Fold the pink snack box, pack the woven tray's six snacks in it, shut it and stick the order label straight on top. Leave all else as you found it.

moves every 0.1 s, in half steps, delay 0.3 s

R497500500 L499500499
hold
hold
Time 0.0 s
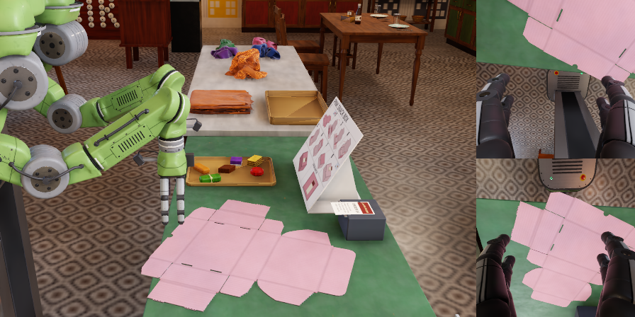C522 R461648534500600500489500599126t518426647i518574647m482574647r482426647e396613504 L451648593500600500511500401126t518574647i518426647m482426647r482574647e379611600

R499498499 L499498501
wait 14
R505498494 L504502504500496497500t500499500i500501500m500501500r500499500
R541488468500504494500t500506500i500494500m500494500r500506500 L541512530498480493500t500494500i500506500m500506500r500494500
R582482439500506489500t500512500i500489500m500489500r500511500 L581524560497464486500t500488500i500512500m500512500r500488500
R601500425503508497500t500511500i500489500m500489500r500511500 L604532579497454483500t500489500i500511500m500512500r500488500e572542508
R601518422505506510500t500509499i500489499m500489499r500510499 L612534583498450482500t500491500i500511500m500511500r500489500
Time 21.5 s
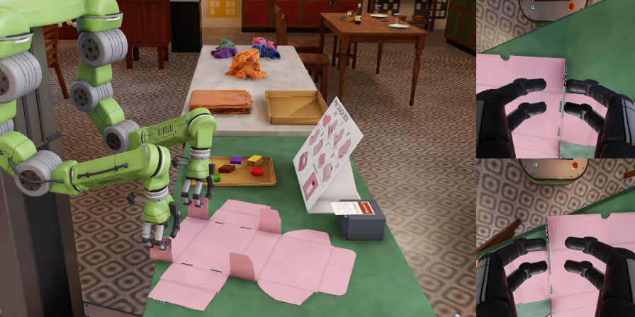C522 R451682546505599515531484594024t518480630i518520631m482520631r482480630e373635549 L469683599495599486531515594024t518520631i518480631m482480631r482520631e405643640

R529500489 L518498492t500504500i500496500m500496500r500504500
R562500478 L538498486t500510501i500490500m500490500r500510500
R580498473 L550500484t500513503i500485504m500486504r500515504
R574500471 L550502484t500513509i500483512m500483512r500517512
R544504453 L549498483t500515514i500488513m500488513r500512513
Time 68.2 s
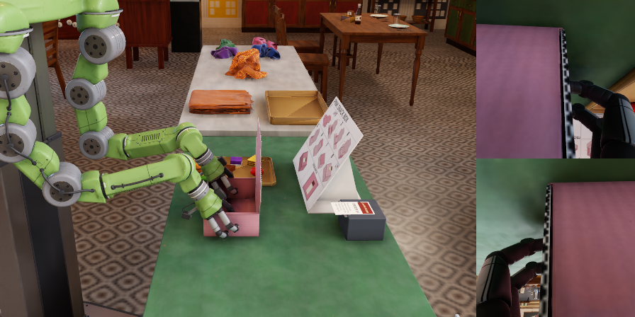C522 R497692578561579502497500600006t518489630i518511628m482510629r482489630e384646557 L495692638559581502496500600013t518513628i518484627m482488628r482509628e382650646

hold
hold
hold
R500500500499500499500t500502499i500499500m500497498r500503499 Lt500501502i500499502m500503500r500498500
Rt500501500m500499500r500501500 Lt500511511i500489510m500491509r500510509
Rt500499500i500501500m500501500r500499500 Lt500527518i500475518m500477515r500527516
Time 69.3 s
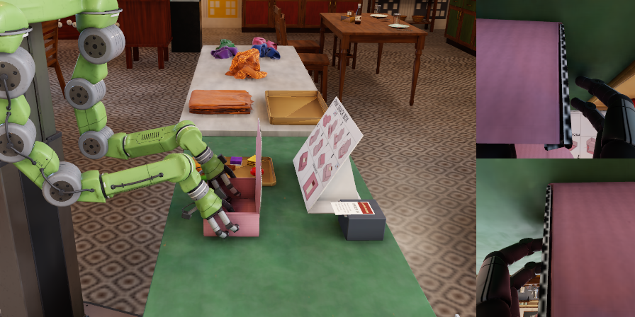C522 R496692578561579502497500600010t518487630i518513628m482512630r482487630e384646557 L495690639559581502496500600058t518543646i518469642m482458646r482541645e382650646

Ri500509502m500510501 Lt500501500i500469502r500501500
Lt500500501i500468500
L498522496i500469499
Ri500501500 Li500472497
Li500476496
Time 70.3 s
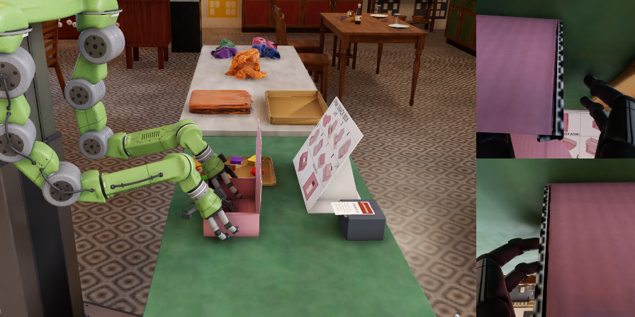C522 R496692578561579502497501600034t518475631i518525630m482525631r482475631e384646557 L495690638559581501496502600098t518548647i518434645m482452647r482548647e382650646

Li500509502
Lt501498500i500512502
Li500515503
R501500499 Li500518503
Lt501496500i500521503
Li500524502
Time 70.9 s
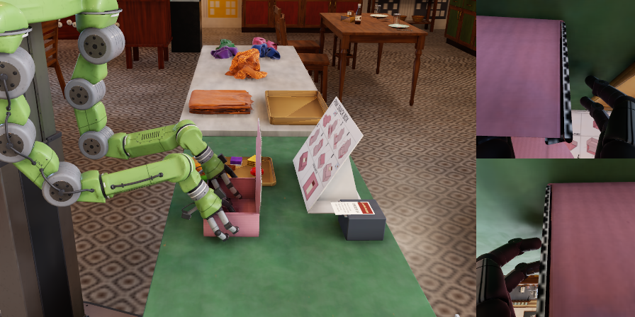C522 R496692578561579502497501600034t518475631i518525630m482525631r482475631e384646557 L495690638559581501496501600099t518550647i518436645m482452647r482548647e382650646

R500502500 Li500526502
Lt500496500i500526501
Li500525501
R501498501 L495520506i500524500
R501488501 L492526506
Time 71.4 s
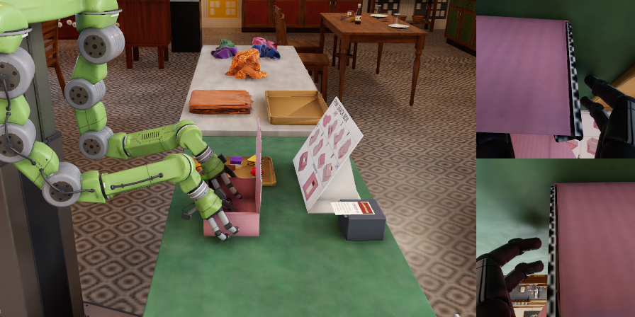C522 R497692578561579502497500600034t518475631i518525630m482525631r482475631e384646557 L495690637559581500496502600086t519548647i518446646m482452647r482548647e382650646

R500470500499500504500 L488518507507500507500t500500499i500519500
R494438500499500518500 L485482508508500521500i500516501
R493410499501500531500 L485442508507500534500t500502500
R494398489500500538500 L493406513504500537500i500500501
R495402473498500540500 L494402524501500540500t500502501i500487501
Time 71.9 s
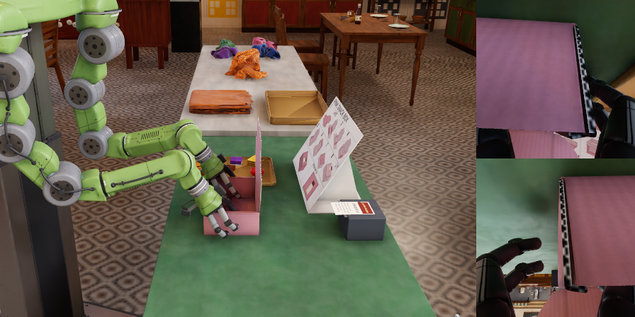C522 R496686577557582501497501600034t518475631i518525630m482525631r482475631e386644557 L493689638554584501496501600067t519546646i518463646m482452647r482548647e384650646

R497408459499500542500 L497406538500500541500i500485500
R500420453500500538500 L500418541500498538500i500489500
R500450470499500524500 L501448525499498524500
Li500497500
hold
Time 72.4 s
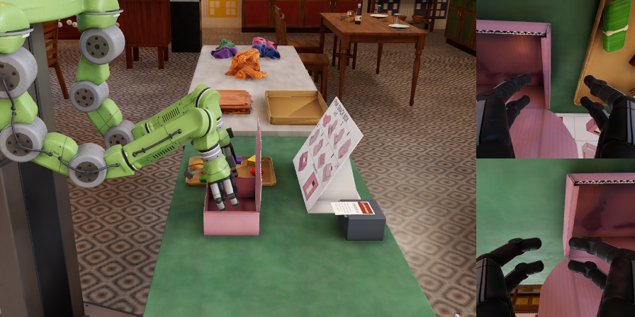C522 R495663570528596501496500600034t518475631i518525630m482525631r482475631e406629558 L492667645525597502496499600077t519548647i518455647m482452646r482548647e408642645

hold
hold
hold
R498500496
hold
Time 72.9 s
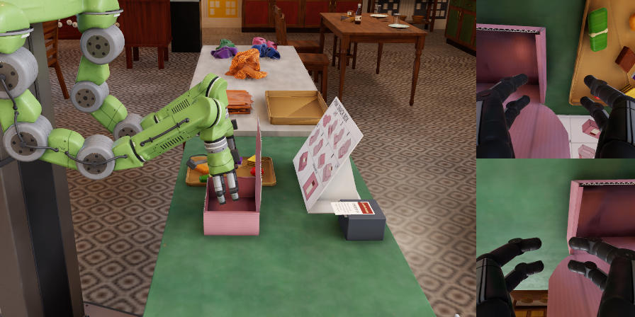C522 R494661569524597501496500600034t518475631i518525630m482525631r482475631e408627558 L491665647520598502495499600080t519548647i518452647m482452646r482548647e410640645

hold
R496498499
hold
R497498497 L499498499
R482490469500506497500 L512476487498506490500
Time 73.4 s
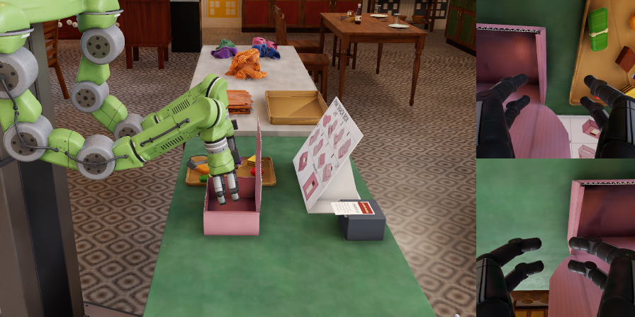C522 R495661569524597501496500600034t518475631i518525630m482525631r482475631e408627558 L491665647520598502495499600080t519548647i518452647m482452646r482548647e410640645

R458478431500514494500 L533444468495516479500
R440470403501520493500 L535416456499518469500
R436468393503522491500 L523406453503514465500
R437468392501522493500 L510406463496516475500
R437468394501522493500 L506410481486520492500
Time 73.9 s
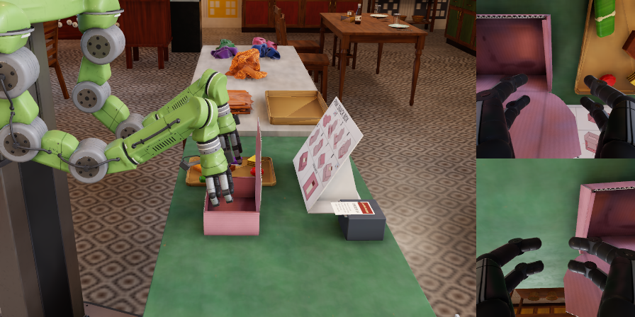C522 R488657557527596499505500600034t518475631i518525630m482525631r482475631e401629553 L497656641532595498504501600080t519548647i518452647m482452646r482548647e413639644

R440468397500520494500e474504484 L506436497484518502500e529452510
R442470399500520494500 L503470503
R442468396501522493500
R437470394501522493500
R437468394498522493500
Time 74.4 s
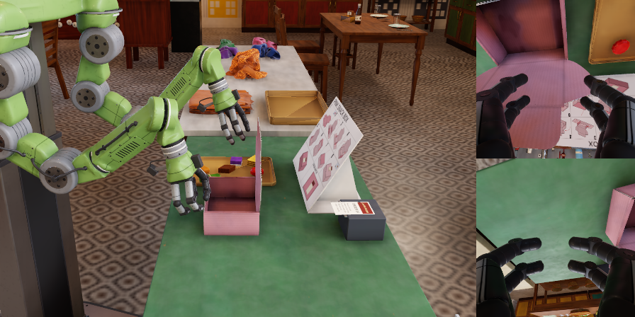C522 R473649530534594495523497597034t518475631i518525630m482525631r482475631e389632546 L500637636540591487517507598080t519548647i518452647m482452646r482548647e417632645

R437468394498522493500
R439468396500522494500
R440468397500522494500
R458476425500516494500
R479488464
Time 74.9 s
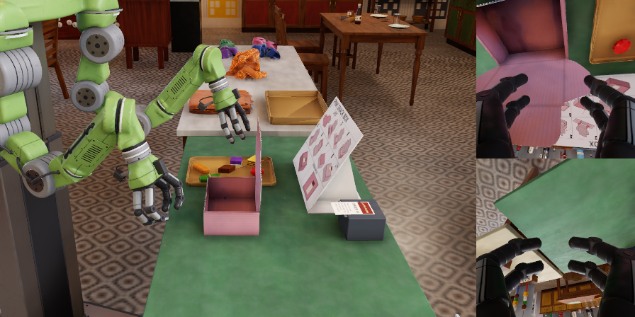C522 R457641504539592490540493591034t518475631i518525630m482525631r482475631e381631540 L499637636540591487517507598080t519548647i518452647m482452646r482548647e417632645

hold
hold
hold
hold
hold
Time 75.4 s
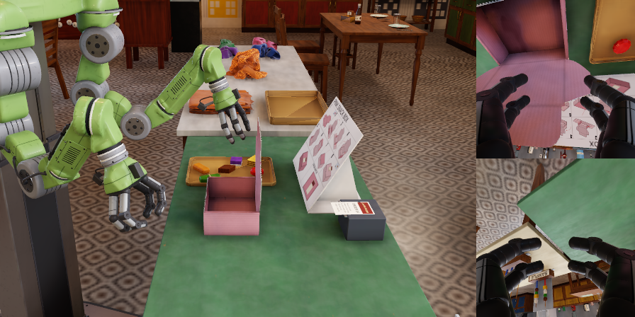C522 R452638494540591487546492588034t518475631i518525630m482525631r482475631e380631538 L500638636540591487517507598080t519548647i518452647m482452646r482548647e417632645

R497498503 L496498502
hold
hold
hold
B499500503
B494499514
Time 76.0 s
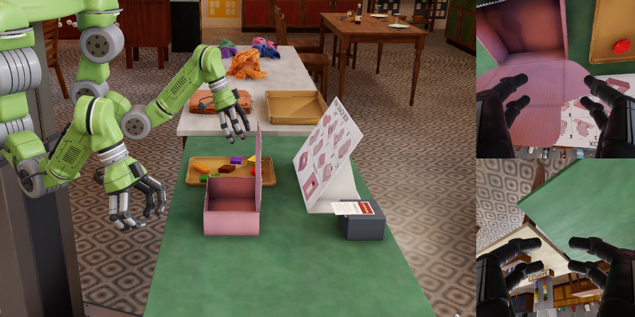C522 R452638494540591487546493588034t518475631i518525630m482525631r482475631e380631538 L499637636540591487517507598080t519548647i518452647m482452646r482548647e417632645

B486498532
B479497548
B477496553
B480497546
B487498530
B498500515
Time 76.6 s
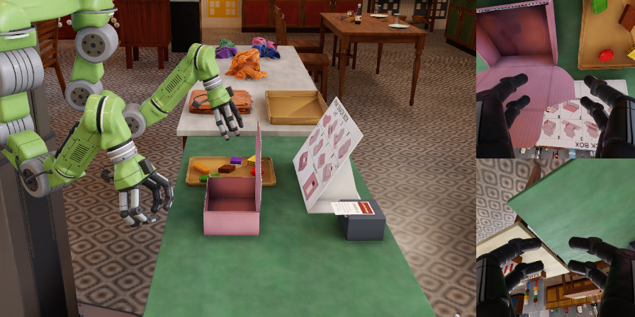C522 R457638505541591491537492593034t518475631i518525630m482525631r482475631e380630542 L490638651541591491507507600080t519548647i518452647m482452646r482548647e404632652

B513502517
B528505531
B538507545
L509506505499500501500 B541508550
Re493486504 B536507545
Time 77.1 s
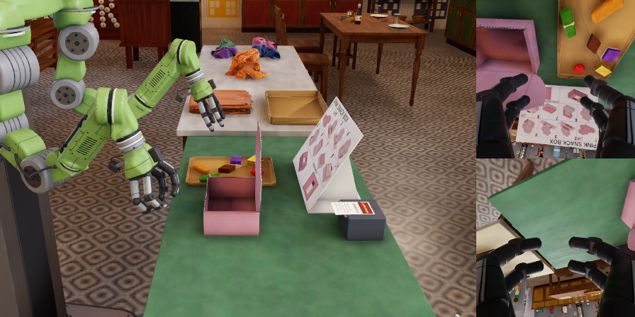C522 R463637516543590495528492596034t518475631i518525630m482525631r482475631e388631545 L481636664543590495497507600080t519548647i518452647m482452646r482548647e402632657

B524505531
B510502513
hold
hold
hold
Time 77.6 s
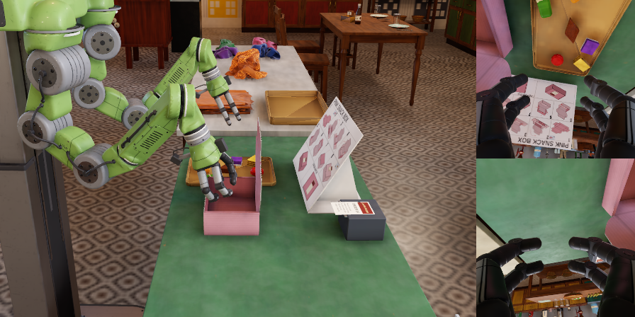C522 R495638535541591501514493599034t518475631i518525630m482525631r482475631e410630552 L492639685542591501482507598080t519548647i518452647m482452646r482548647e409632665

hold
hold
hold
hold
hold
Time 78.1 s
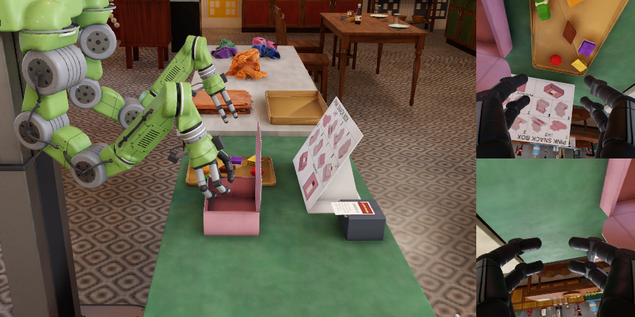C522 R493638534542591501514492599034t518475631i518525630m482525631r482475631e410630552 L490637684542591501483507598080t519548647i518452647m482452646r482548647e410632664

hold
R486508454502514504500 L506532508498494523500
R476520409505528510500 L516568518496488548500
R463530391506532517500 L521584522495486561500
R451534397506530520500 L516576521496486557500
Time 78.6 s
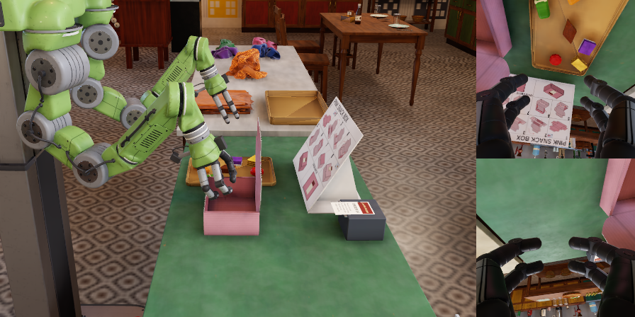C522 R493638534542591501514492599034t518475631i518525630m482525631r482475631e410630551 L490638684542591501482507598080t519548647i518452647m482452646r482548647e411631665

R438536406506528525500 L507546512498492537500
R426538412505526530500 L499516504
R424538412507526531500
R426538409507526531500
R433538404505528530500
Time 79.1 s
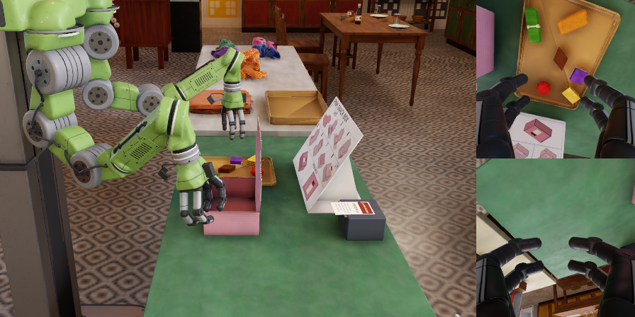C522 R481646508526597497541492591034t518475631i518525630m482525631r482475631e409625545 L493655689499600500471500596080t519548647i518452647m482452646r482548647e424620668

R445536407504526525500
R466522440502518516500 L501500501
R485506478
hold
hold
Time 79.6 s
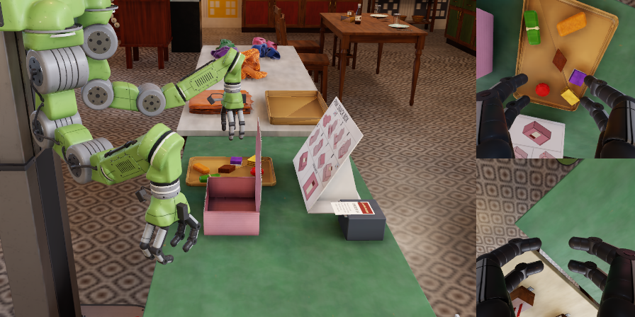C522 R463656484501600501562499578034t518475631i518525630m482525631r482475631e412620535 L493655689500600500471500596080t519548647i518452647m482452646r482548647e424620668

hold
hold
R501500499
hold
hold
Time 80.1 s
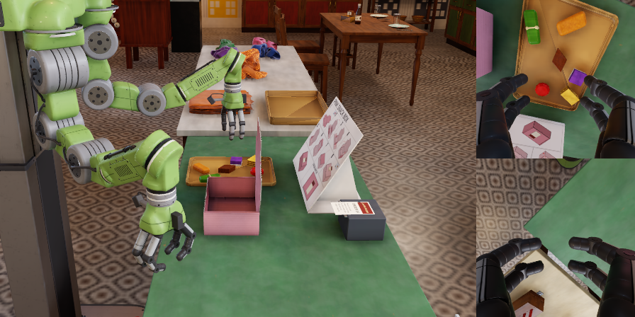C522 R463656484500600500563500578034t518475631i518525630m482525631r482475631e412620535 L493655689500600500471500596080t519548647i518452647m482452646r482548647e424620668

R497498503
hold
hold
Lt500501500i500499500m500499500r500502500
Lt500508501i500492501m500492501r500508501
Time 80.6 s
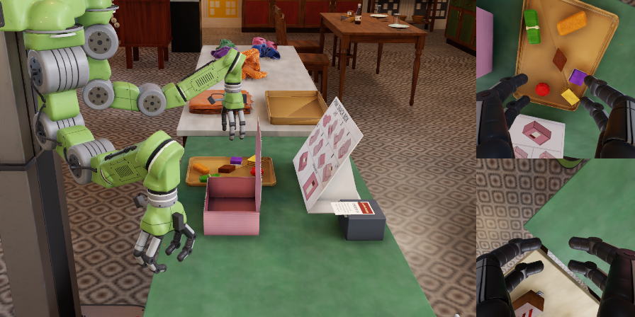C522 R463656483500600500563500578034t518475631i518525630m482525631r482475631e412620535 L493655689500600500471500596080t519548647i518452647m482452646r482548647e424620668

Lt500516501i500483501m500483501r500517501
Lt500520500i500478500m500478500r500522500
Lt500518499i500482499m500482499r500518499
Lt500510499
Lt500505499
hold
